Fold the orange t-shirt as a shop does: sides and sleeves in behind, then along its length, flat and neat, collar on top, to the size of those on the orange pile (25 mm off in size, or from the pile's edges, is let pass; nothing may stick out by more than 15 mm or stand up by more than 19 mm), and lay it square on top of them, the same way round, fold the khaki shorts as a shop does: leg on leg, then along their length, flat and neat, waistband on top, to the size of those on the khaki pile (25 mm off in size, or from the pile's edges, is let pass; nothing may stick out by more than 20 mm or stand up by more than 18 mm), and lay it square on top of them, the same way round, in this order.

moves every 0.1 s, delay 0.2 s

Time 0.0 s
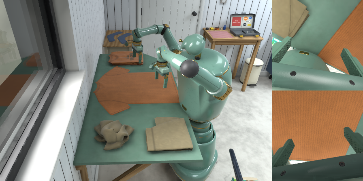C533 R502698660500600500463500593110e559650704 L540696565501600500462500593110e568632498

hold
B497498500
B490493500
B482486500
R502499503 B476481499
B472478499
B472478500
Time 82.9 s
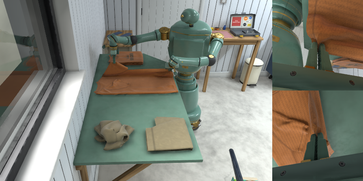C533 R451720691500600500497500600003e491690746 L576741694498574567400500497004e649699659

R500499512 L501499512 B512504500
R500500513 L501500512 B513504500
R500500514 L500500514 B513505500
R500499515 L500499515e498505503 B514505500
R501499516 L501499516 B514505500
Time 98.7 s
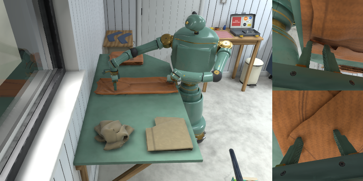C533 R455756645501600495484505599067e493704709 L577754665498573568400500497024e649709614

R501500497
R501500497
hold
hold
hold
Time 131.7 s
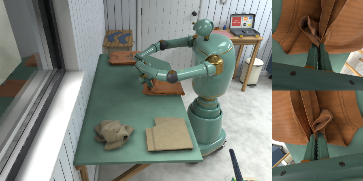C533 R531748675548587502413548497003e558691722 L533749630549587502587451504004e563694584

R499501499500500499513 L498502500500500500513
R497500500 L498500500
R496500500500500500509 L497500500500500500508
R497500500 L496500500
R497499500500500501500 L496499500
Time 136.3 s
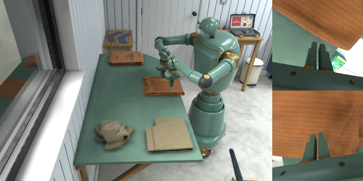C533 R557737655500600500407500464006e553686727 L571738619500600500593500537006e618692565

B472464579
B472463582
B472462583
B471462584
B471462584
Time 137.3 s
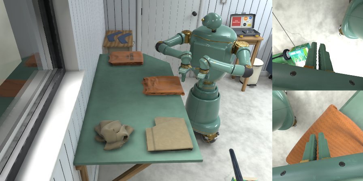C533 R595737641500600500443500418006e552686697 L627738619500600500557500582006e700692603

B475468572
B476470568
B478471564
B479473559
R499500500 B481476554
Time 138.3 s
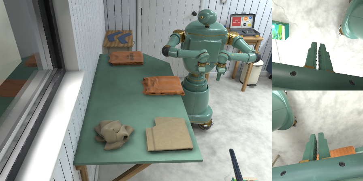C533 R630737648500600500490500400006e564686677 L669738645500600500509500600006e738692662

B494493516
B497496509
hold
hold
hold
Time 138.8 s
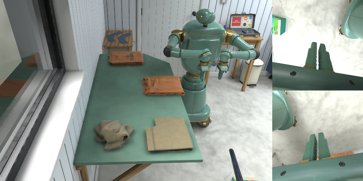C533 R635737651500600500498500400006e567686675 L674738651500600500501500600006e742691674

R498499497501494502505 L498498505501494502505
R496498493502488504510 L496497509502488504510
R496497491502485505500 L494497512502486505500
R495498489501485505504 L493498513502485505504
R494498488501486505500 L491498514502485504500
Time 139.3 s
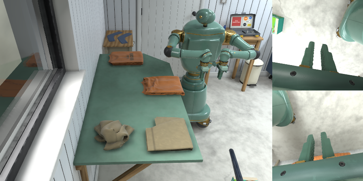C533 R634737649497600502507502400016e568686674 L673738652497600501492499600016e743691674

R493498488502486505505 L489497515502486504505
R492498487502486504500 L488497515502486505500
R493498487502485504505 L487497515503486505505
R492498488501485505500 L486498515503486505500
R492498489501486505505 L485498514502486505505
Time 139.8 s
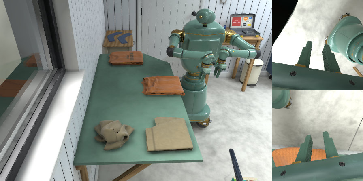C533 R631736643489599503531507405025e573685673 L668737659489599502468494595025e744690674

R492498490501486505500 L485498513502486505500
R492498491502486505505 L485498512502486505505e495505499
R491498493502486505500 L484499511503486505500
R491499495502485505503 L483499509503486505503
R491501497503486507500 L481500508504487507500
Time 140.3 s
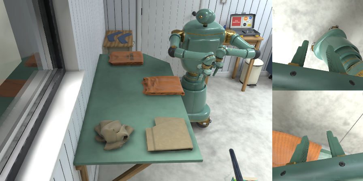C533 R626736636478598502557515419040e576685672 L659736667479598501442486580040e742691674

R490502498505488509503 L479502508506488509503
R489504498507489509500 L475504507507489510500
R488506499507489509503e508496498 L471506507507489510503
R487508500507488510500e509497498 L468508507507488510500
R486509499507488510503e508499499 L467510507507488510503
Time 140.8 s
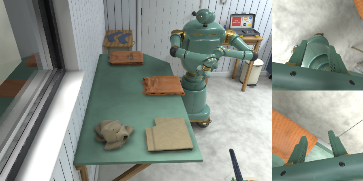C533 R621737634465594504573530438046e580685671 L648737671465594504428470562046e738696673

R487511499507488510500e508500499 L465511506507488510500
R487513499506488509504e507500499 L464512505507488510504
R487513499506489509500e507500499 L464512504507488510500
R487512499507489510503e509502499 L464512504507489510503
R488512499507488510500e508506500 L466513504506489510500
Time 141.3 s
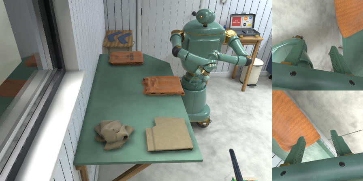C533 R614743633447585506577550461056e584684670 L629743674448585506423450539056e729708674

R489512499507488509503e507507500 L467512503506488510503
R490511499507488509500e507507500 L470511502507488510500
R490509499506488509503e508506499 L474510501507488510503
R492508499506488510500e509503500 L478508501506488510500
R494506500506489509500e510501500 L482505501506489510500
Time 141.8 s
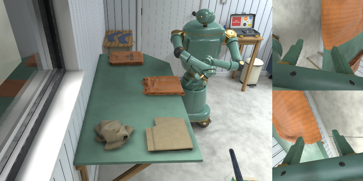C533 R607749632432573503572568486062e588687670 L611749675433574504427433515062e719721679

R497503500504494505500 L490503500503493506500
R499500500501498502500 L497501500501497502500
hold
hold
L500500500
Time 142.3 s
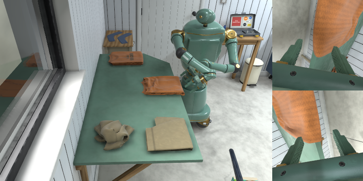C533 R604752632423564498564577502065e592688670 L603752675424565498435424498065e715730685

hold
R498501501500500501500 L497502500499500502500
R493504500500500503500 L493506500499500504500
R488507500500500504500 L489509500500500505500
R485509500500500505500 L486510500500500505500
R486509500500500505500 L486511500499500505500
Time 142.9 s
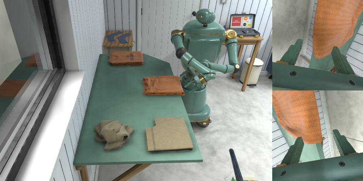C533 R603753632422562498562578502065e592689670 L602753675422562498438422498065e715731687

R488508501500500505500 L488510500499500506500
R490507500499500504500 L491509500500500505500
R492507500 L493508500
R494507501 L494507500
R495506500 L495506500
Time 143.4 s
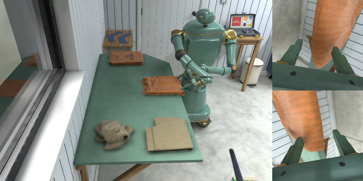C533 R596758632417555498555583501065e591693671 L595759675416554498446416499065e711736691

R496505500 L496505500
R497504500 L496503501
R497502501500500500493 L496502501500500500493
R496499501 L497500500
R496498500500500500492 L497498500499500500493
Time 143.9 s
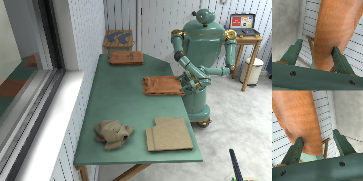C533 R593761631417555498555583501065e589696672 L592762675416554498446416499065e708737692

R497497500 L497497500
R497497500500500500493 L497497500500499500493
R497496500 L497496500
R497496501500500500493 L497496501500500500493
R497495501 L497495501
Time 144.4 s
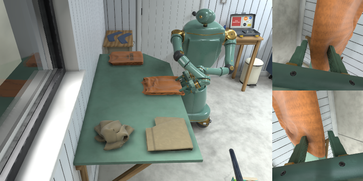C533 R591760631416555498555584501044e588695671 L590762675416554497446416499044e707737692

R497495500500500500490 L498495501500500500490
R497495500500500500490 L498494500500500500490
R498495501500500500494 L498495500500500499494
R498495501 L498495501
R499496500500500500492 L498496501500500500492
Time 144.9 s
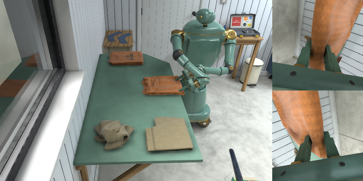C533 R590758631416555498555584501028e586693671 L589759675416554497446416499027e705736692

R499496500 L499496500
R499497500500500500494 L499497500500500500495
R499498500
L500499501
R500499501500500500497 L500499501500500500497
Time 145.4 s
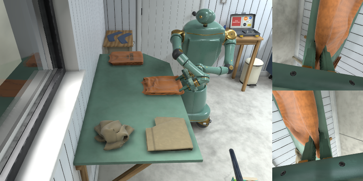C533 R589756631416555498555584501009e585691671 L588757675416554497446416499010e704735691

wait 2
R500500500 L500500500500500500497
R500500500500500500497 L500500500500500500497
R500500500500500500504
hold
R500500501500500499490
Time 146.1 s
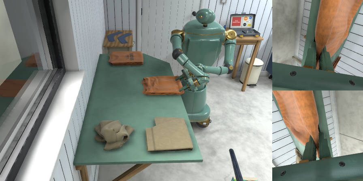C533 R589756631416555498555584501008e585691671 L588757675416554497446416499008e704735691

hold
hold
R500500500
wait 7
L500500500
hold
hold
hold
hold
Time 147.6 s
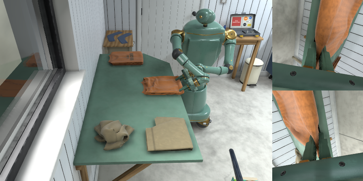C533 R589756631417555498555583501007e585691671 L588757675416554497446416499008e704735691

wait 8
R500493500 L500493501500500499500
R500486500500499499500 L500485501500500498500
R500480500500499498500 L500480501500500498500
R500477501501500498500 L499477501500501497500
R500475501501500497500 L499475501500501496500
R500474500500500496500 L500473501500500496500
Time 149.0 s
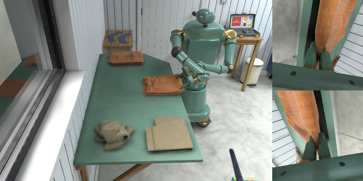C533 R589749631418557497557582502007e583686671 L588751675418557497444417498008e704733689

R499472500500500495500 L500471502500500495500
R499469500500501495500 L499469502500500495500
R498468500500501496500e494470504 L498468501500500495500
R498467501500500496500 L498468501500501495500
R499467501501500495500 L498468502500501495500
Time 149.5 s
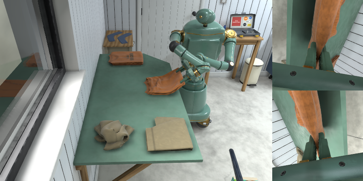C533 R589734631423564497564577502007e577674672 L587735675423563497437423499008e699723682

R498468500501500495500 L499469501500500495500
R498471500500500495500 L499471501500500495500
R499475501500500495500 L499474501500500495500
R499479500500501495500e497480507 L499479502500500495500
R499483500500500496500e498483506 L500484501500500495500
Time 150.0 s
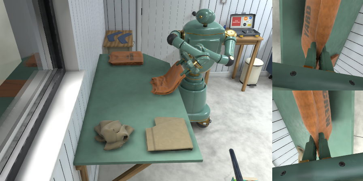C533 R588718631429571497571571503007e572660675 L587719674429570498430429499008e694708675

R500490500500500498500e498493503 L500491501
R500497501500500499500
L500499500
hold
hold
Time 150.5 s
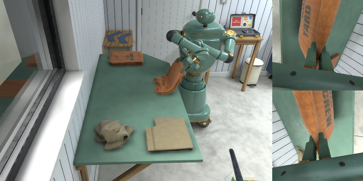C533 R587712631433574498574567503007e571654678 L586714675433574498426433498008e690699674

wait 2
R501497500 L501497501
R501491501e502491503 L501492502500500499500e502487501
R500485501e504483505 L500486502e503476502
R500479502e504479506 L500480503e504471504
R501476502e504478507 L500477502e503470505
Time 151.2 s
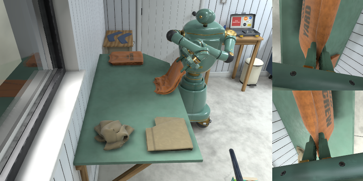C533 R588712631433574498574567503007e571653678 L586713674433574498426433498008e690697674

R500472500499500500500e504476508 L500472501e503467505
R500475500e504479506 L500475501e502471505
R500479501e503482505 L500478501e502475505
R501481501e503483505 L500481501e502478505
R501482500e503484504 L501482501e502479505
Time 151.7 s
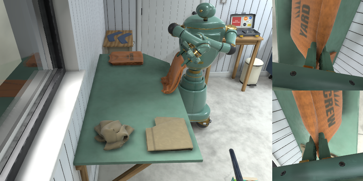C533 R587699632433574498574567502007e574640682 L586700675433574498426433499008e692680676

R501481500e503484504 L501481501e502478505
R500480500e502484504 L500480500e502478505
R500481501e502484504 L500481500e501479505
R500483501e502485504 L500483501e501480505
R501481500e503484504 L500481501e501479505
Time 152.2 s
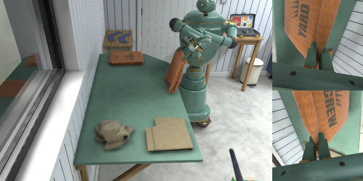C533 R588687632433574498574567502007e576631684 L586689675433574498426433498008e692668679

R501480500e503484503 L500480501e501478505
R500480500e502484503 L500480501e501478505
R500481500e502484503 L501480500e502478505
R500480500e503483503 L501479500e501477505
R500478500e503483503 L500479500e501476505
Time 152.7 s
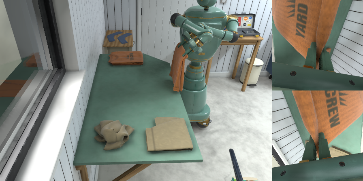C533 R588677632433574498574567502007e577622686 L586679675433574498426433499008e692656682

R501482500e502485502 L500482501e501478504
R501487500e502488501 L500486501e501483504
R500493500 L500492500e501490503
L500497500e501496501
Le501499500
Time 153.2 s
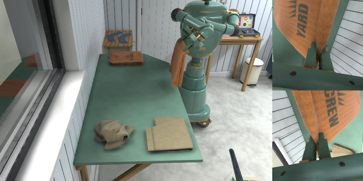C533 R588668632433574498574567502007e579614687 L586669675433574498426433499008e693645684

hold
hold
hold
hold
hold
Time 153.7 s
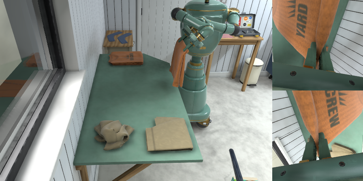C533 R587667631433574498574567502007e579614687 L586669674433575498425433499008e693643684

hold
hold
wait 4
R504499503500503497500 L508498503500504498500
R508498505499507495500 L515498505499508496500
R510496505499509494500 L520497505499509494500
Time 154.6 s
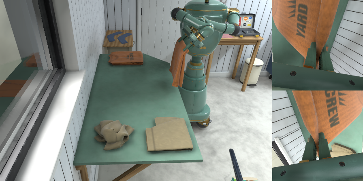C533 R587667631433574498574567502007e579614687 L586668674433574498426433499008e693643684

R511496506499509494500 L522497505499509494500
R511496507498509494500 L523496505498509494500
R512496507498509494500 L524496505498509494500
R512496508499509494500 L526496505499508494500
R513496508499509494500 L528496505499508494500
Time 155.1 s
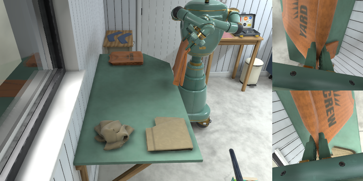C533 R593666634441581506580559489007e581611688 L597667677441580506421440512008e699640683

R514496508499509494500 L529496505499509494500
R514496508498509494500 L528496505499509493500
R514496508498509494500 L528496504499509493500
R513495509499509494500 L528496504498509494500
R513496508499509494500 L528496504498509494500
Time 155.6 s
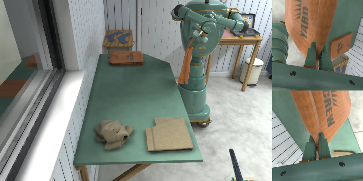C533 R599665638451586512583551476007e583608689 L610665679450586512418448525007e708636681

R513497508499509494500 L527497503499509494500
R513496508498509494500 L525497502499509494500
R512496507498509494500 L524497502499509493500
R511497507497508495500 L523498502497509494500
R511498507496508495500 L522498500496509495500
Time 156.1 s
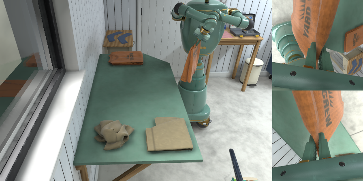C533 R607662642464592517582540459007e583605690 L626663681463591518418459541007e716631681

R511497506496509495500 L522498500496508495500e510494501
R511497506496509495500 L522497499495508495500e510495501
R511498507495508495500 L522497498495509495500
R511498507495508495500 L522497498496509494500
R511497506496509495500 L521498498496509494500
